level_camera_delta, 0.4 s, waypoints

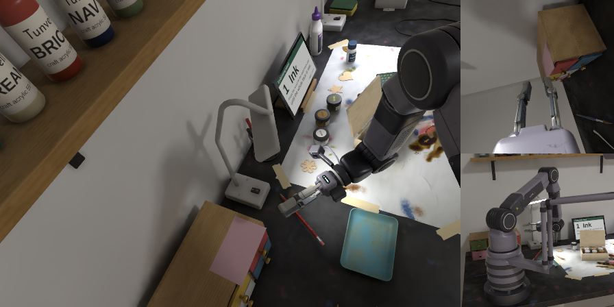R -10 550 249, -90 17 -40, 12 98 15, 24. Camera 736, -19 79 58, 97 23 0

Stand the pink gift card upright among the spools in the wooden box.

R491513493482484512500
